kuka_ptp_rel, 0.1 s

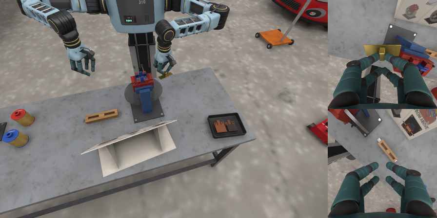R joints 117 57 -106 106 -75 92 -104, 461 -248 367, 2 1 -100, 87 -49 1, 15, tips 18 -16 131, 19 16 131, -19 15 131, -19 -15 131. L joints 92 41 -87 108 -83 94 4, 427 116 307, -6 -3 -100, 44 -90 0, 5, tips 19 10 130, 19 -11 131, -19 -5 130, -19 4 130. Torso joints 766. Base. Camera 1059 50 883, -55 6 -83, 10 99 1

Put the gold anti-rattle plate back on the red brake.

R: PTP_REL {A1 -0.12, A2 0.08, A3 -0.06, A4 0.04, A5 -0.12, A6 -0.13, A7 -0.05}
R: GRIP(15.2)
L: PTP_REL {A1 1.26, A2 -4.14, A3 -0.10, A4 -0.97, A5 0.00, A6 0.06, A7 0.52}
L: GRIP(0.0)
SET_torso({t1 1.1})
